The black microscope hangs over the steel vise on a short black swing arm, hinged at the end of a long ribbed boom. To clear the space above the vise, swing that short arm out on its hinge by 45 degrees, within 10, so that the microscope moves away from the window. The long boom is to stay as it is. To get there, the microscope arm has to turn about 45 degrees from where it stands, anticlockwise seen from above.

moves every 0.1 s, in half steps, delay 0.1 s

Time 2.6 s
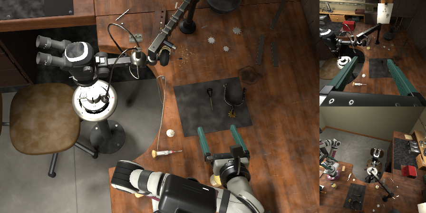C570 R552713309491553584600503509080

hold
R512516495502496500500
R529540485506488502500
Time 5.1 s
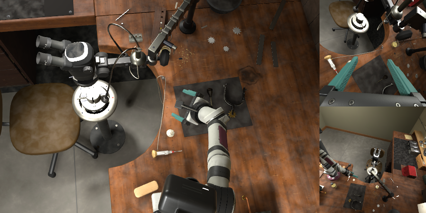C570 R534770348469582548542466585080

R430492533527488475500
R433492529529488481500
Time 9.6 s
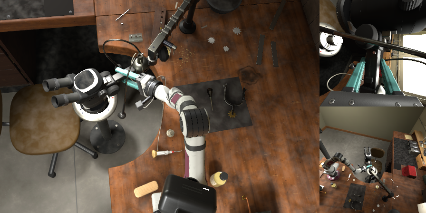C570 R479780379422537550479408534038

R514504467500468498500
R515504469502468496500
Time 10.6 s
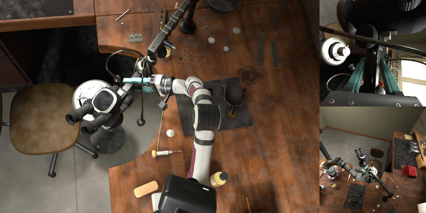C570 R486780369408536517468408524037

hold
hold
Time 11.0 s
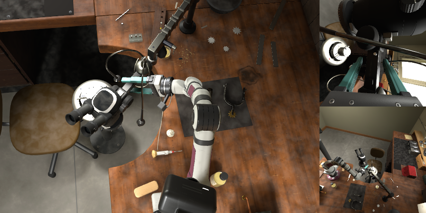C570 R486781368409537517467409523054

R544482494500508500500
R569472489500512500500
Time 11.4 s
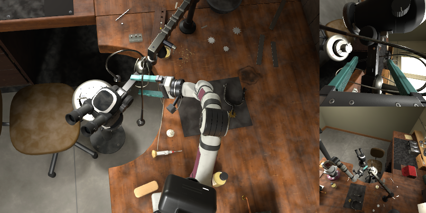C570 R497776367410537523468408525079

R595462488500514500500
R583466488500512500500
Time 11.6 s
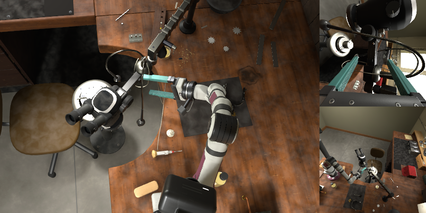C570 R508772365412537528470408527079

R565474489498510498500
R536484496
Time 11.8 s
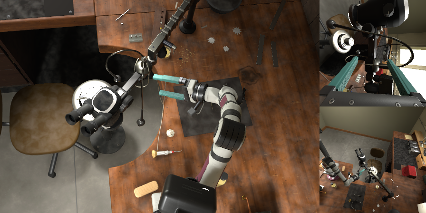C570 R516768364413537532471408528079

R512494499500500500500
hold
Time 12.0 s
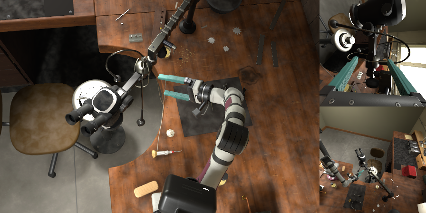C570 R519767364414538533471409529079

hold
hold
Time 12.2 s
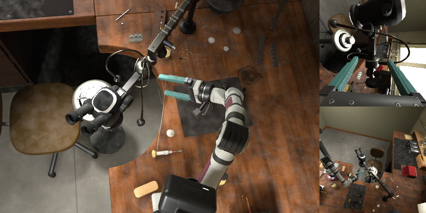C570 R519767364414538533471409529079

hold
hold
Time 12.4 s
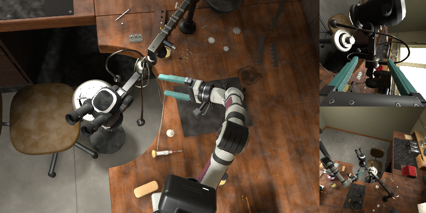C570 R519767364414538533471409529079

hold
hold
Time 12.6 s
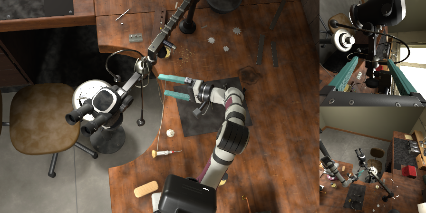C570 R519767364414538533471409529079

hold
hold
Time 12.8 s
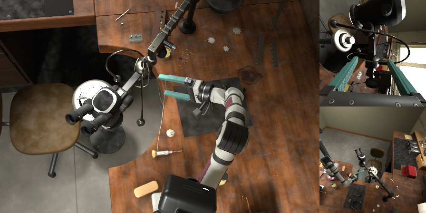C570 R519767364414538533471409529079

done
